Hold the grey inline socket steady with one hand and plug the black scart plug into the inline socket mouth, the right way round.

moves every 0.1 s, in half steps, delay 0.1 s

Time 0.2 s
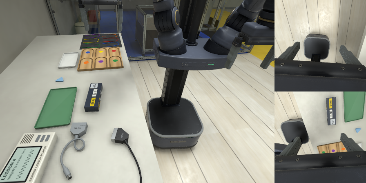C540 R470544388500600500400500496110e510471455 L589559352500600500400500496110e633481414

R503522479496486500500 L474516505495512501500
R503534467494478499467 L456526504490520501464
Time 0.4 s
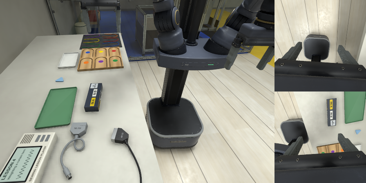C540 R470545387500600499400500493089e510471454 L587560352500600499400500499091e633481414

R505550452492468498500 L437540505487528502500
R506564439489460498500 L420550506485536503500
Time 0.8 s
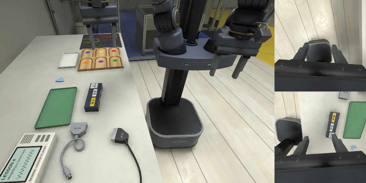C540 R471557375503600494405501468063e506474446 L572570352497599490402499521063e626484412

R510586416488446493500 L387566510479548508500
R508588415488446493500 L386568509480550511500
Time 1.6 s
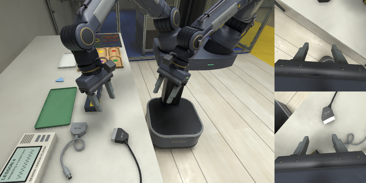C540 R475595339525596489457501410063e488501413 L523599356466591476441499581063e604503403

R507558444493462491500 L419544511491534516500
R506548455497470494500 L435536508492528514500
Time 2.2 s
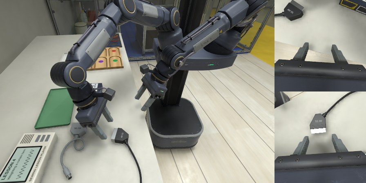C540 R476609326534594495485500401063e486527398 L504610359451585482465500594063e597521396

L502498501499500502500
hold
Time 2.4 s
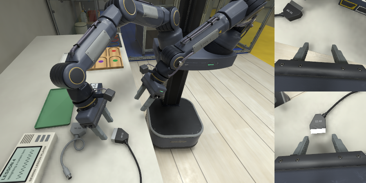C540 R476609326534594495486500401063e486529397 L504610359450585482465500594063e596521396

hold
hold
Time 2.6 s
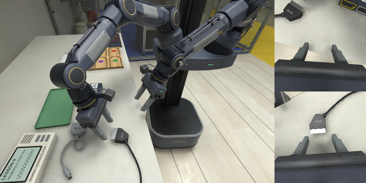C540 R476609326534594495486500401063e486529397 L504610358450585482465500594063e597521396

hold
R502496504 L503496502
R504496505
L502496504
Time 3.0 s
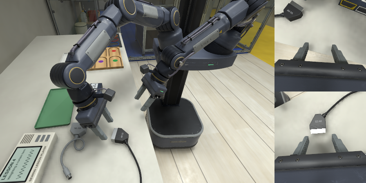C540 R476609326534594495485500401063e486528397 L504610359450585482465500594063e597521396

hold
hold
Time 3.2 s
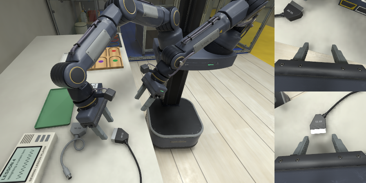C540 R476609326534594495485500401063e486528397 L504610359450585482465500594063e597521396

R504504505 L502498501
R508512507
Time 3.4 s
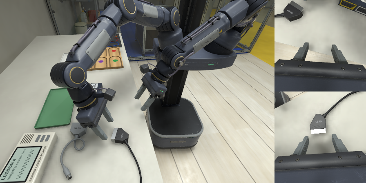C540 R476609326534594495485500401063e486528397 L504609359450585482465500594063e597521396

R512524507
R515532506
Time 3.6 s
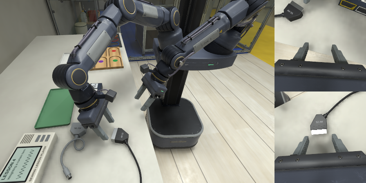C540 R477611327534594495485500401063e486528397 L504609359450585482465500594063e597521396

R516534505499502502500
R514530504
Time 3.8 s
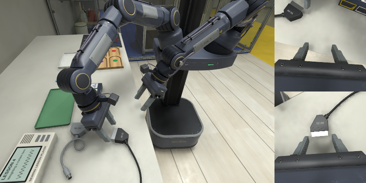C540 R478615327534594495485500401063e486529397 L504610359450585482465500594063e597521396

R510520503
R505510503500500500460
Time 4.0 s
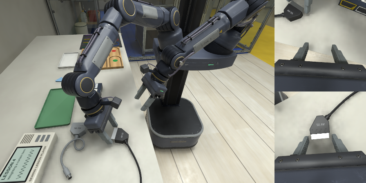C540 R480618327533594495485500401063e486529397 L504610359450585482465500594063e597521396

R503502502500498500460
R502498501498500499460
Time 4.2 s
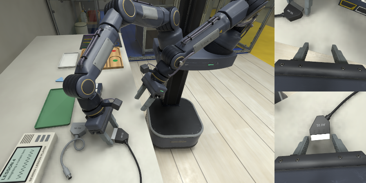C540 R480619327534594495485500401063e486530397 L504610359450585482465500594063e597521396

R502496501498500499460
R502498504500500500460
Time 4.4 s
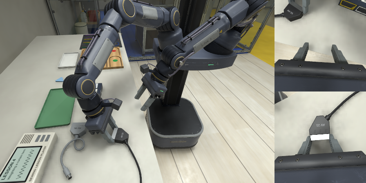C540 R480619327534594494485500401046e486530397 L504610359450585482465500594063e597521396

R503498502500500500490
R503496502500500500490
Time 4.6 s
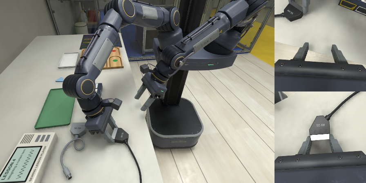C540 R480619327534594495485500401046e486530397 L504610359450585482465500594063e597521396

R502492504500500500490 L502496501
R503488506499498502500 L502494501
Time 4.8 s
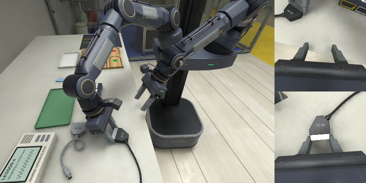C540 R480619327534594495485500401046e486530397 L504610359450585482465500594063e597521396

R508484518499490502500 L501492503
R516482535500482500500 L501492503
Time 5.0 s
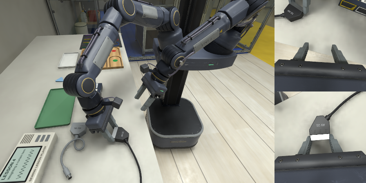C540 R480618328533594495486499401046e486529397 L504609358450585482465500594063e597521396

R526484555500472500500 L501494503
R533490570500462500500 L502496501
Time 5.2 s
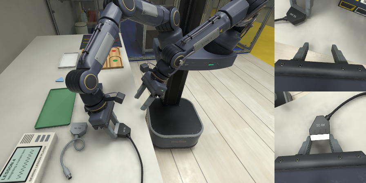C540 R482616332534594498494499400046e485526399 L504608358450585482465500594063e597521397

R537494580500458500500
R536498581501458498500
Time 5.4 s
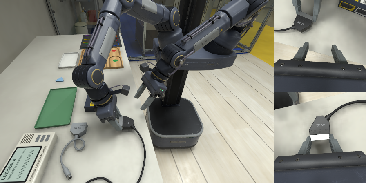C540 R486616340533594502509499400046e484520403 L504608358450585482465500594063e597521397

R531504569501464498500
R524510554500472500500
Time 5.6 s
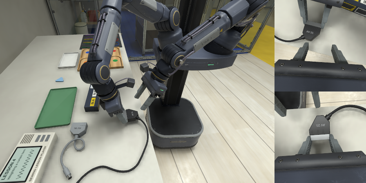C540 R489616348533594508524499403046e484516406 L504608358450585482465500594063e597521396

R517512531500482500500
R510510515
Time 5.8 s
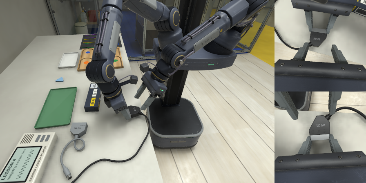C540 R492618353532594510532499405046e483513408 L504608358450585482465500594063e597521396

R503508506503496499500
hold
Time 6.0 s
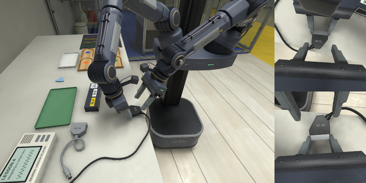C540 R492619354532594511534499406046e483514408 L504608358450585482465500594063e597521396

hold
hold
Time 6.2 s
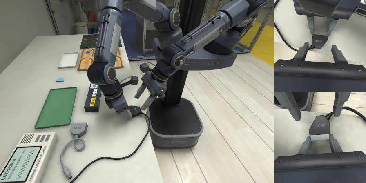C540 R492619354532594512535500406046e483514407 L504608358450585482465500594063e597521396

L498504499498502499500
L493512496499504497500
L485524494501506498500
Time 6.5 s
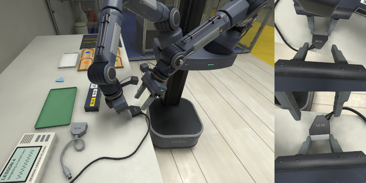C540 R492619354532594512535500406046e483514407 L504609358450585481465500594063e597521396

L480530491500506500500
L480534491499506502500
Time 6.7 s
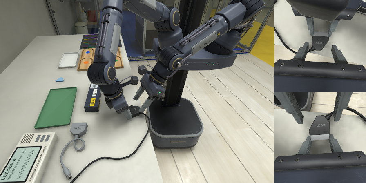C540 R492619354532594512535500406046e483514407 L502611357451585483468500595063e595525396

L481532493
L486522496
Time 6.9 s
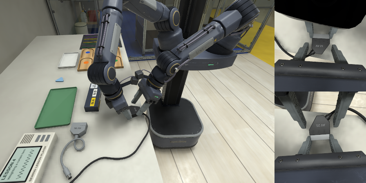C540 R492619354532594512535500406046e483514407 L500615356450585484470500595063e593531395

L493510500
L497504501
